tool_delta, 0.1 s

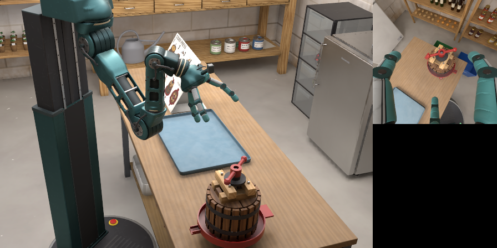R 96 709 1256, 52 77 -38, -84 38 -38, 148, tips 0 -84 152, 72 42 152, -72 42 153. Base. Camera 1143, 1 52 86, 100 -2 0

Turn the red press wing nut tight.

done
